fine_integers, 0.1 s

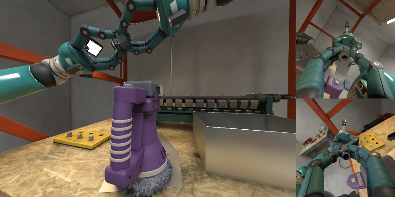R 449 58 1252, 20 91 -36, 80 -36 -48, 20, tips 0 -20 145, 12 15 146, -12 19 146. L 455 89 1242, -16 -93 32, -80 31 51, 21, tips 0 19 145, 12 -16 146, -12 -21 147. Base. Camera 198 1 1104, 100 1 -1, 1 -100 0
44900,5788,125181,-18621,-8065,-8138,1960,0,-1950,14494,1152,1534,14619,-1152,1906,14637,45495,8944,124176,10636,-7140,7199,2074,0,1921,14492,1152,-1621,14550,-1151,-2105,14682,0,0,0

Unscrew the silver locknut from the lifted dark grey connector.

44925,5831,125195,-18610,-8051,-8158,473,0,648,13298,1151,-31,13997,-1151,-557,13573,45458,8900,124140,10638,-7145,7194,2533,0,2221,14492,1151,-1921,14550,-1151,-2405,14682,5,14,-2
